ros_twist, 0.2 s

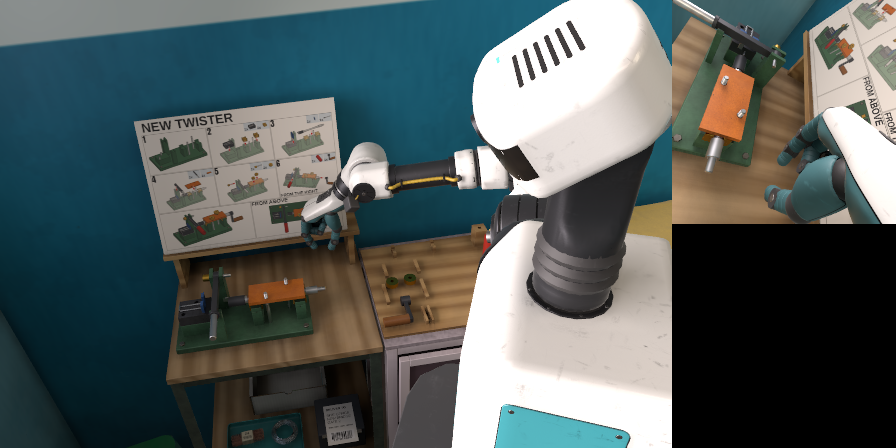R 432 -502 153, 0 0 -100, 99 16 0, 12, tips 15 28 125, 15 66 125, 6 43 74, -10 40 66, -21 40 59. Base. Camera 39 386 911, 30 -75 -59, -94 -32 -7

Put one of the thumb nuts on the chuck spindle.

twist: {linear: {x: -0.003, y: 0.000, z: 0.001}, angular: {x: 0.00, y: -0.01, z: 0.00}}
gripper: {position: 0.012}
thumb: {thumb_x: 0.000, thumb_y: 0.000, thumb_z: 0.000}
index: {index_x: 0.000, index_y: 0.000, index_z: 0.000}
middle: {middle_x: 0.000, middle_y: 0.000, middle_z: 0.000}
ring: {ring_x: 0.000, ring_y: 0.000, ring_z: 0.000}
little: {little_x: 0.000, little_y: 0.000, little_z: 0.000}
cmd_vel: {linear: {x: -0.027, y: 0.049}, angular: {z: -0.50}}
